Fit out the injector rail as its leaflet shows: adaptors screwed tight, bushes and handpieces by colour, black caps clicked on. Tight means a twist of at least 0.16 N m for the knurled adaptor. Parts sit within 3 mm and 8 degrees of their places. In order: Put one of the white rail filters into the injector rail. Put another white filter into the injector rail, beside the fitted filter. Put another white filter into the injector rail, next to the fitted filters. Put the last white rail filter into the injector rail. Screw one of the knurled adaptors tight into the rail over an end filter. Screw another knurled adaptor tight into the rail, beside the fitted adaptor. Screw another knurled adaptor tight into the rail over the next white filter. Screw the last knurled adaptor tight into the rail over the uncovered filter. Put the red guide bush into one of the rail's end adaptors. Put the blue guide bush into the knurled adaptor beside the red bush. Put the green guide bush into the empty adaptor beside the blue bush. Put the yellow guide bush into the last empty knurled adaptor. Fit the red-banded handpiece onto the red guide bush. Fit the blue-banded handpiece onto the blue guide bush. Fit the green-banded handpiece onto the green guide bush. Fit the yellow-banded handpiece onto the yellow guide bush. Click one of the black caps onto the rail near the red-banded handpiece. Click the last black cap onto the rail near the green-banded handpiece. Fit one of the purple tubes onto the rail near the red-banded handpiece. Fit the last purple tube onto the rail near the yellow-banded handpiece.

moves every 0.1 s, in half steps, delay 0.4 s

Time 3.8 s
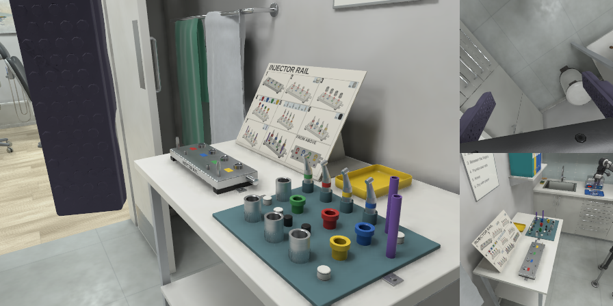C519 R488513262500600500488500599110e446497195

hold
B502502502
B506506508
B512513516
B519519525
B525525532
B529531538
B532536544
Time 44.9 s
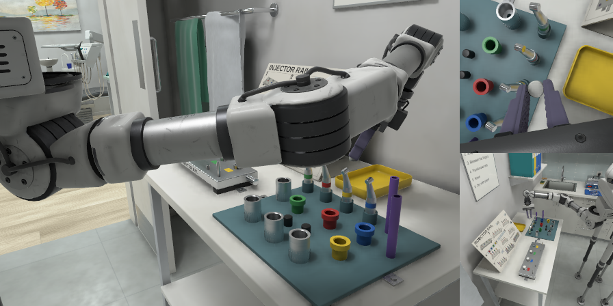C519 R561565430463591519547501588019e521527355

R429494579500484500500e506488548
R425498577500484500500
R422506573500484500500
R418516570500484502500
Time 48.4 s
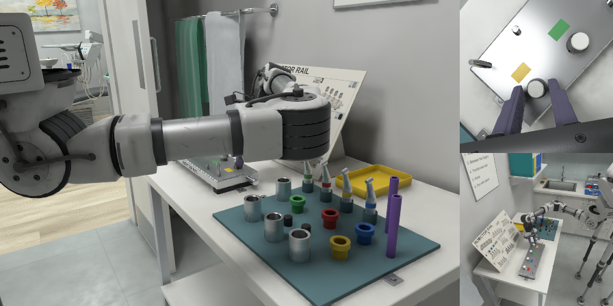C519 R502582474459591504512501599030e523535381

R557468418495500472500
R564486408495500468500
R568500405495500468500
R564508408495500468500
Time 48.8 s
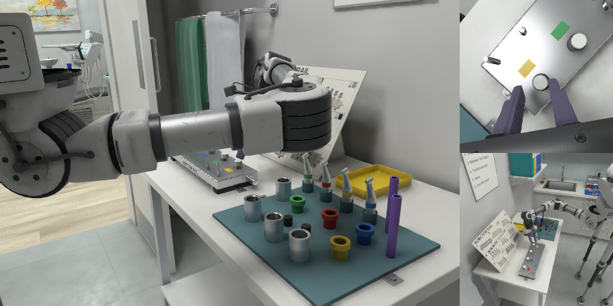C519 R505575470463593504512501599030e523530379

R553518423496500474500
R539526444496500480500
R521526470499500488500
R509520489
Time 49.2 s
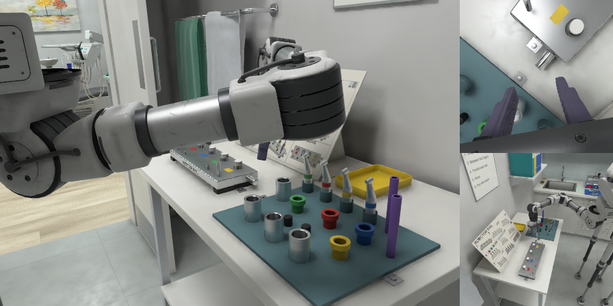C519 R518571452484599501512500599048e521521361

R502510498
hold
hold
R500520500
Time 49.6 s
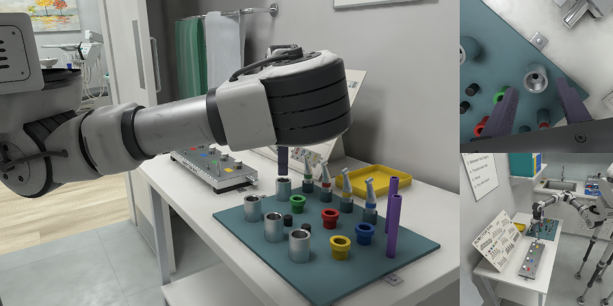C519 R526576439499600500513501599048e518520350

R500540502
R498546502
R500536500500500500480
R500522498
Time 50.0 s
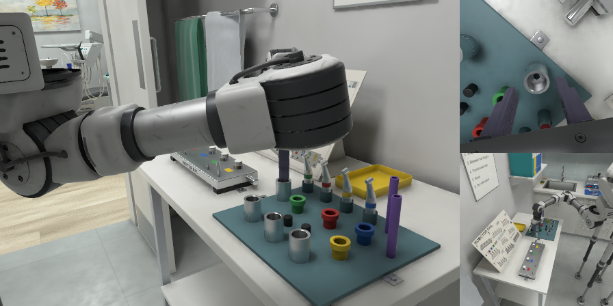C519 R526577439500600500513500599048e518520350

R500508500
hold
hold
hold
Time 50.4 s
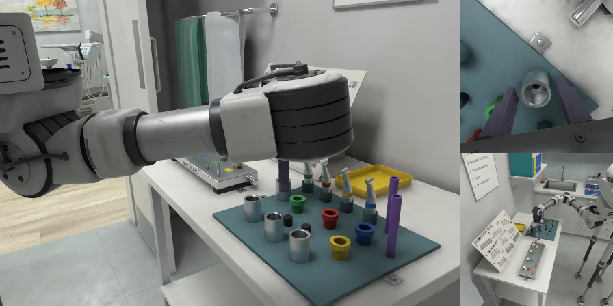C519 R526585439499600499513501599048e519524350

R498496500
R498478504500498500490
R495458511500494500500
R479444534500484500500
R461442560500474500500
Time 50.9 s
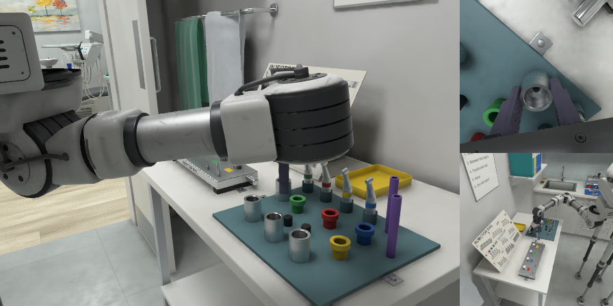C519 R526586439500600499513501599034e519525350

R451452581500466500500
R446468589500462500500
R444480594500462500500
R442484594500460500500
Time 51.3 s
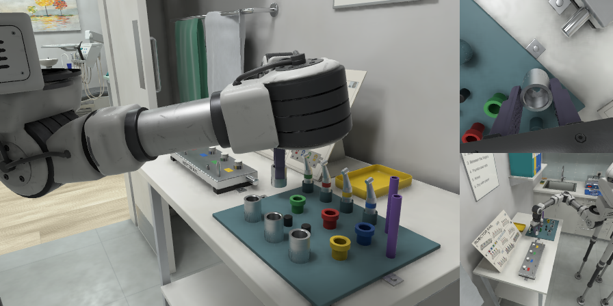C519 R523577444500600500504500600034e519521353

R440488594500460500500
R441490596502460500500
R443490596502460500500
R442488594500458500500
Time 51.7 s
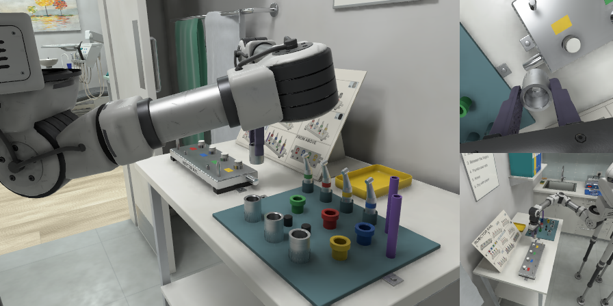C519 R512571463500600499477501597034e521518372

R442488594500458500500
R442488594502460500500
R442490594502460500500
R442490594502460500500
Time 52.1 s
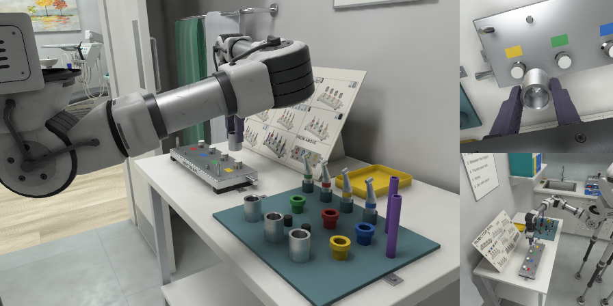C519 R499569483499600499449501586034e519518393

R442496594500460500500
R444504592500462498500
R457520574502468498500
R471532551502478500500
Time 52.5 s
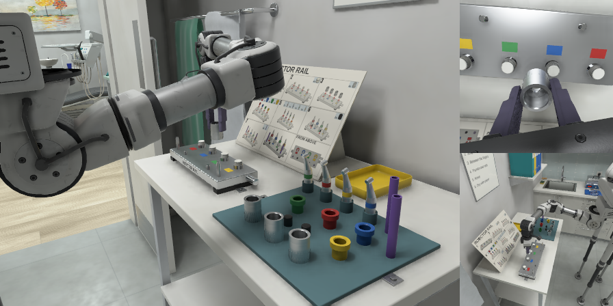C519 R487567503499600499425500567034e510518415

R486530525502488500500
R495520509
R500508500
R502502500
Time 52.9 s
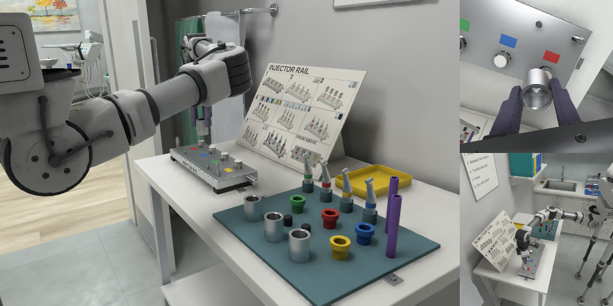C519 R476569521500600498411501545034e497520433

hold
hold
R500512500
R500524500
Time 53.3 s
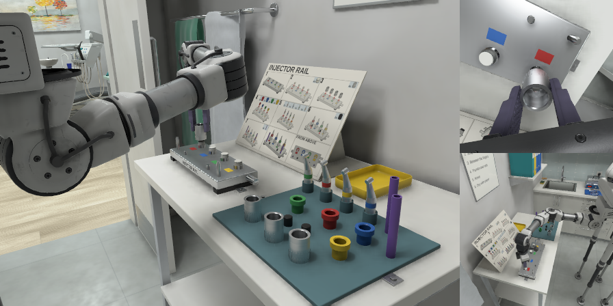C519 R475573523500600499409501542034e495522436

R500524500
R500514500
R500508500
R500508500500508500500
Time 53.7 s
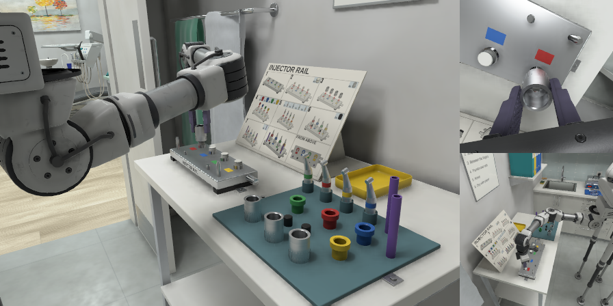C519 R475575523500600499409501542034e496523436

R500506500500546500500
R500504500500586500500
R500504500500606500500
R500504500500612500500
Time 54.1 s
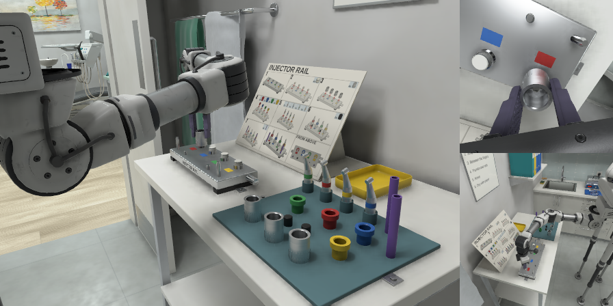C519 R475578523500600499410500543034e496525436

R500504500500612500500
R500504500500612500500
R500504500500612500500
R500504500500614498500
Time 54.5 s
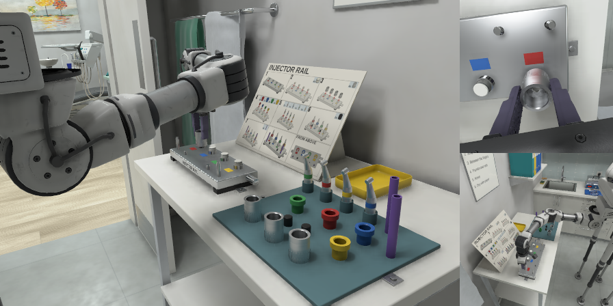C519 R475578523500600499451501587034e496524436

R500504500500614498500
R500504500500612500500
R500502500500612500500
R500502500500612498500
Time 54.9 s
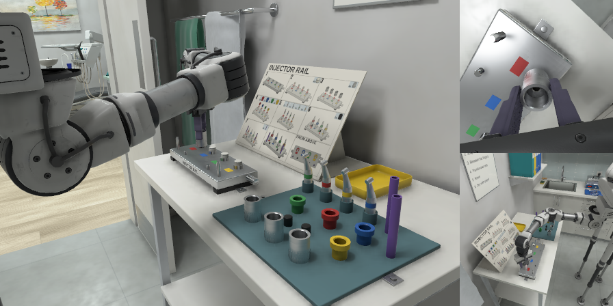C519 R475578523499600499530501595034e496523436

R500502500500612498500
R500502500500612498500
R500502500500612498500
R500502500500612498500
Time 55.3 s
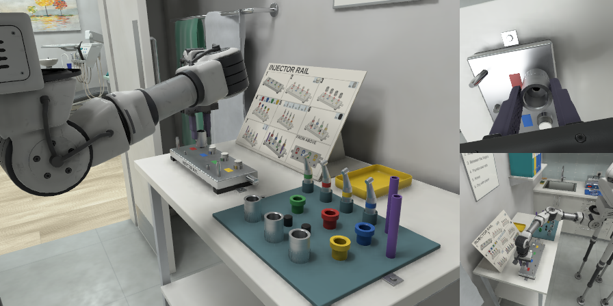C519 R475578523499600499590501543034e495521436

R500502500500610498500
R502502500500610498500
R502502500500612498500
R502502500500612498500
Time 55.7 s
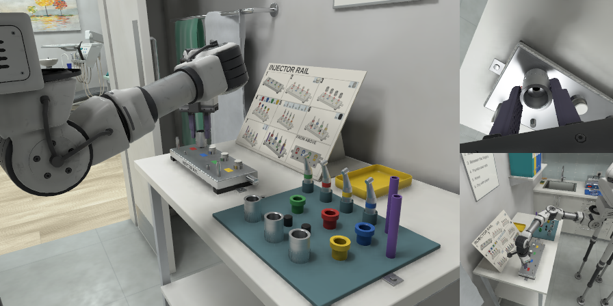C519 R475578523499600499593500463034e495519435

R502502500500612498500
R502502500498608498500
R502502500498590498500
R502502500500568500500
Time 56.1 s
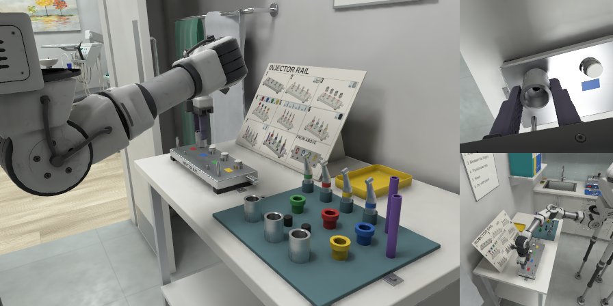C519 R475578523499600500536500407034e494516435

R502502500500538500500
R502502500498514500500
hold
hold
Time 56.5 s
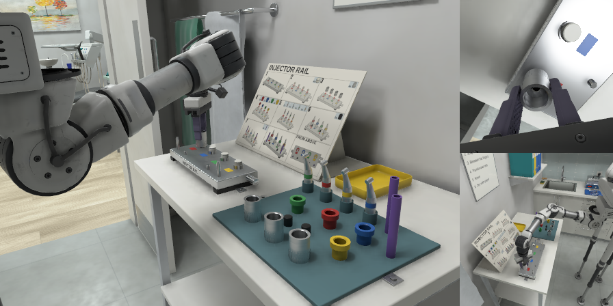C519 R475578523500600500466499406034e493513435

R500500500500500500500
hold
hold
hold
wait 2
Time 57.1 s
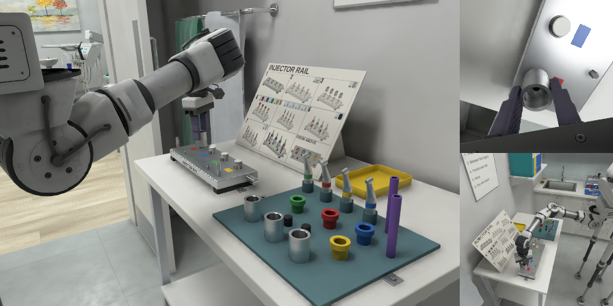C519 R475578523499600500455499410034e493512435

hold
hold
R500500500500500500511
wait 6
R500500500500470500500
R502502500498426500500
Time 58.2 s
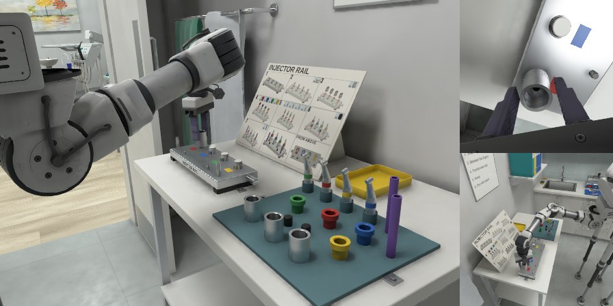C519 R475578523499600500456499410045e493512435

R502502500500396500500
R500502500500388500500
R500500498500388500500
R500500500500388500500
R500500500500388500500
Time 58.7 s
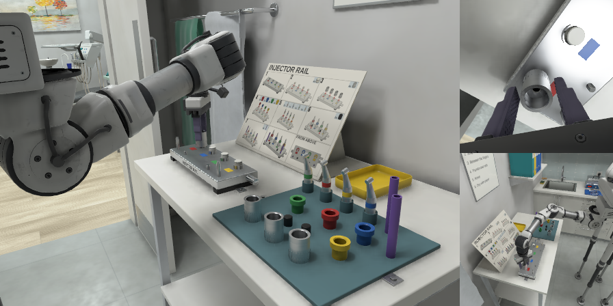C519 R475578523499600499489499401045e493514435

R500500500500388500500
R500500500500388500500
R500500500500388500500
R500500500500388500500
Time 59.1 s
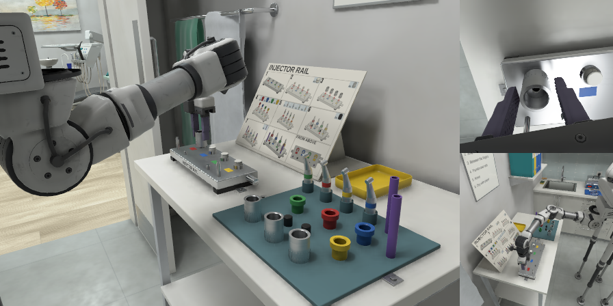C519 R475579523500600499566499425045e494517435

R500500500500388500500
R500500500500388500500
R500500500500388500500
R500500500500386500500
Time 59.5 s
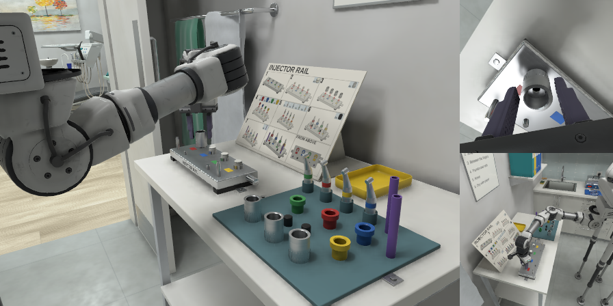C519 R475579523500600499600500497045e495519436

R500502500500386500500
R500502500498388500500
R500500500498388500500
R500498502500388502500
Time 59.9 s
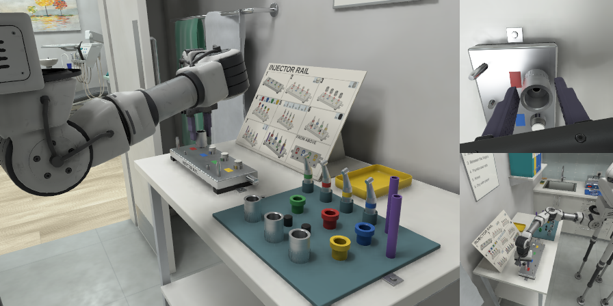C519 R475578523500600499570500572045e496521436

R500500500500388502500
R500500500500388500500
R500500500500388500500
R500500500500388500500
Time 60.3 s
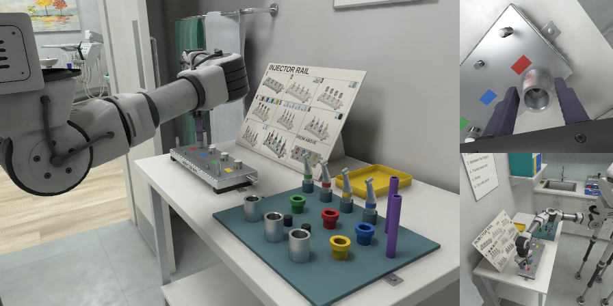C519 R475579523500600499494501600045e496523436

R500500500500388500500
R500500500500400500500
R500500500500420500500
R500500500500450500500
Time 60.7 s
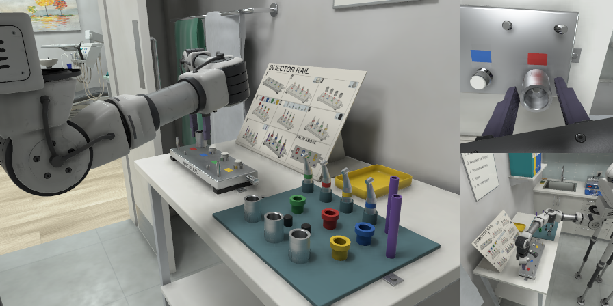C519 R475578523500600499423500563045e496525436

R500500500500478500500
hold
R500500500500500500484
hold
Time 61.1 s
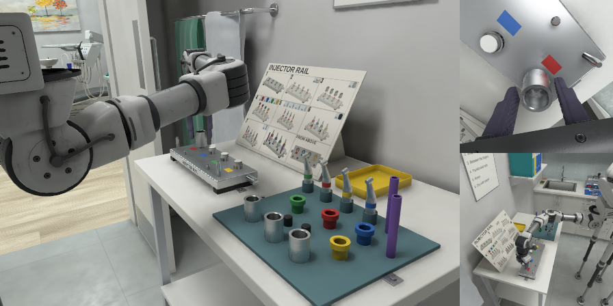C519 R475578523500600499400500502045e496526436

hold
hold
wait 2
R500500500500502500491
R500500500500530500500
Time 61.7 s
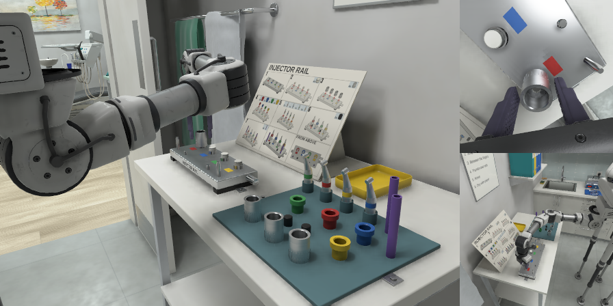C519 R475578523499600499400499497044e496526436

R500500500500572500500
R500500500500602500500
R500500500500612500500
R500500500500612500500
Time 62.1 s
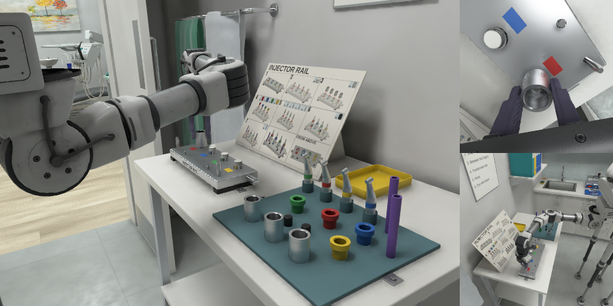C519 R475578523499600499400499500034e496526436

R500500500500612500500
R500500500500612500500
R500500500500612500500
R500500500500614500500
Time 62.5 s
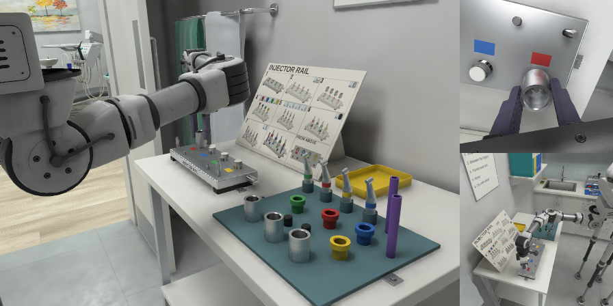C519 R475579523500600499426500567034e496525436

R500500500500614500500
R500502500500612500500
R500500500500612500500
R500500500500612500500
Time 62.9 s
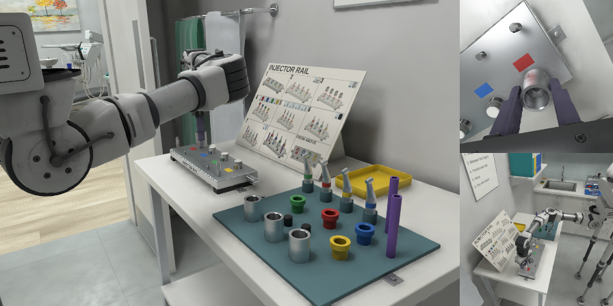C519 R475579523500600499498501600034e496523436

R500500500500612500500
R500500500500612500500
R500502500500614500500
R500502500500614500500
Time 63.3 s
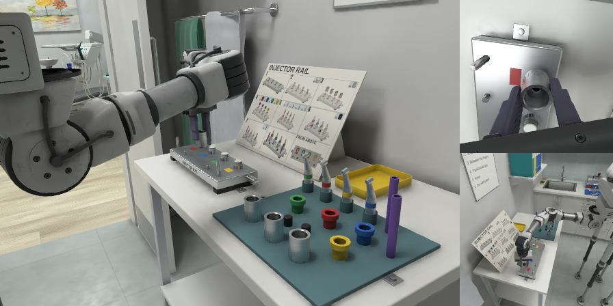C519 R475579523500600499573501569034e496522436

R500500500500612500500
R500500500500612500500
R500500500500612500500
R500500500500612500500
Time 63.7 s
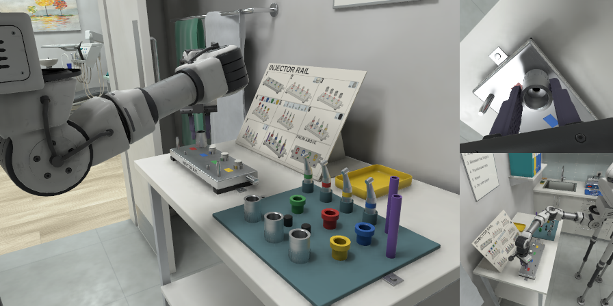C519 R475579523500600499600500493034e495520436

R500500500500612500500
R500500500500614500500
R500500500500614500500
R502500500500600500500
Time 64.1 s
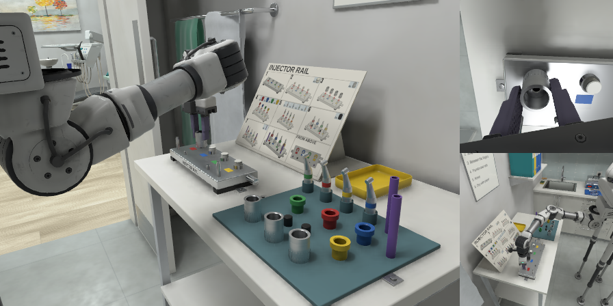C519 R475579523500600499562500422034e495517436

R502500500500578500500
R500500500500550498500
R500500500500522500500
hold
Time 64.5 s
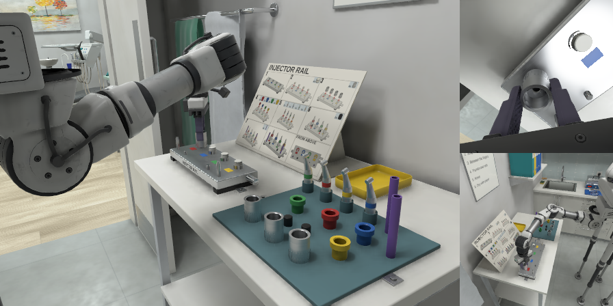C519 R475579523499600499485499401034e494514435

hold
R502500500500500500511
hold
hold
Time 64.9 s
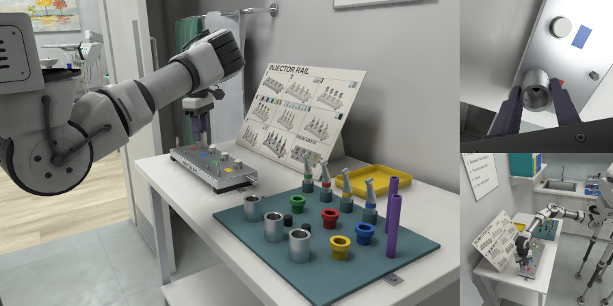C519 R475579523500600499456499410034e493513435

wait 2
R498500500
R498500500500490500500
R498500500500450500500
R500500500500408500500
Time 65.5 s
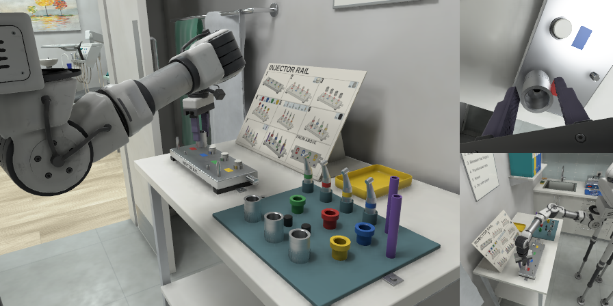C519 R476579523500600499456499410045e493513435

R500500500500390500500
R500502500500388500500
R500500500500388500500
R500500500500388500500
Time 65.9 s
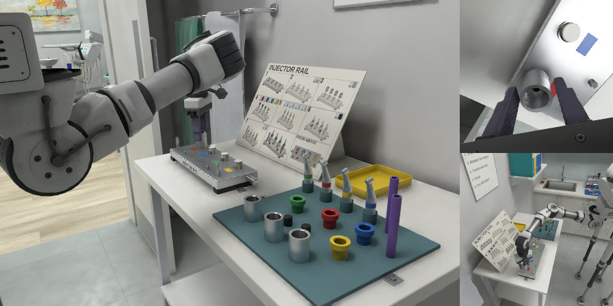C519 R475579523500600499479499402045e493513435

R500500500500388500500
R500502500500388500500
R500500500500388500500
R500500500500388500500
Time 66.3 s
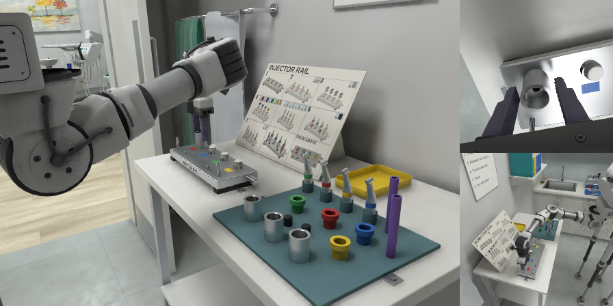C519 R475579523500600499558500418045e494516435

R500500500500388500500
R500500500500388500500
R500500500500388500500
R500500500500388500500
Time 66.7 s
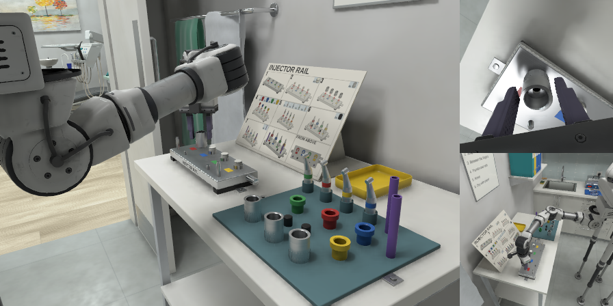C519 R475579523500600499599500487045e495519436

R500500500500386500500
R500500500498386500500
R500500500498388500500
R500500500500388500500
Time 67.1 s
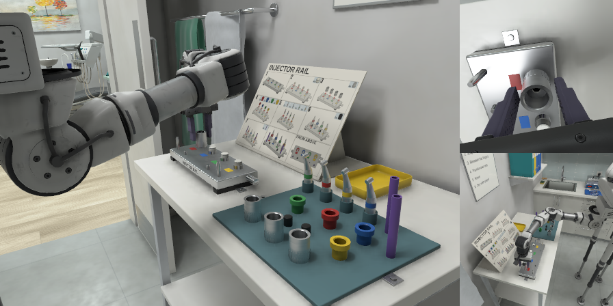C519 R475579523500600499577500564045e496521436

R500500500500388500500
R500500500500388500500
R500502500500388500500
R500500500500388500500
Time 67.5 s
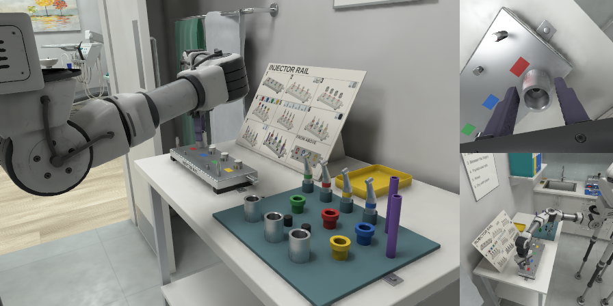C519 R475579523500600499504501600045e496523436

R500500500498388500500
R500500500498392500500
R500500500500410500500
R500500500500434500500
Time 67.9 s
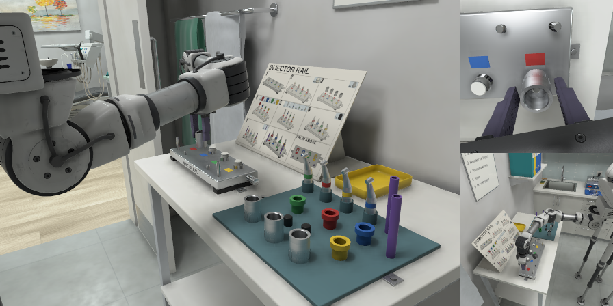C519 R475579523500600499429500571045e496525436

R500500500500464500500
hold
hold
R500500500500502500484
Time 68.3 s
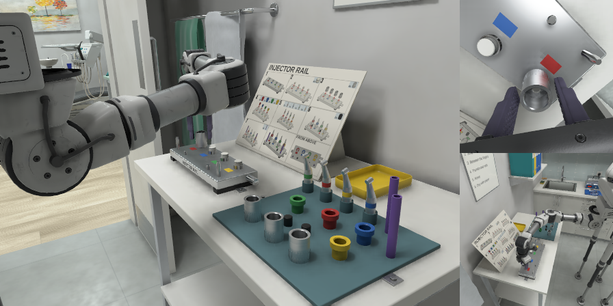C519 R475579523500600499400500507045e496526436

hold
R500500500500500500500
hold
R500500500500500500492
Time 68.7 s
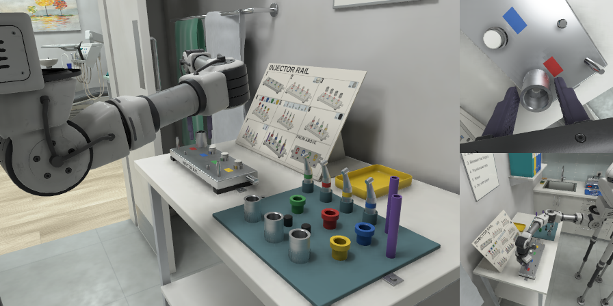C519 R475579523500600499400500497045e496526436

hold
R500500500500510500500
R500500500500550500500
R500500500500590500500
R500500500500610500500
